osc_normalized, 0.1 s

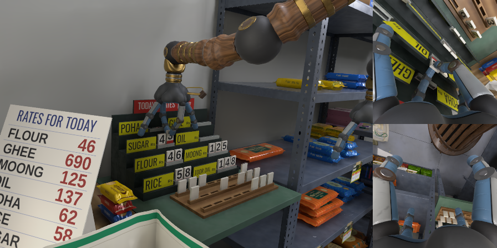R 399 79 181, 0 0 -100, 0 100 0, 195, tips 0 -110 179, 109 0 179, 0 109 179, -109 0 179. L 665 687 187, 1 1 -100, -87 -50 -1, 3, tips 0 11 179, 126 0 171, 0 -12 179, -127 0 172. Base. Camera -397 847 436, 96 -20 -20, -19 -98 7

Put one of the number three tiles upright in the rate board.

[0.000, 0.000, 0.000, 0.000, 0.000, 0.000, -1.00, 0.000, 0.000, 0.000, 0.000, 0.000, 0.000, 0.000, 0.000, 0.000, 0.000, 0.000, 0.000, 0.003, -0.001, -0.011, 0.000, 0.000, 0.000, 1.00, 0.000, 0.000, 0.000, 0.000, 0.000, 0.000, 0.000, 0.000, 0.000, 0.000, 0.000, 0.000, 0.000, 0.000, 0.000]
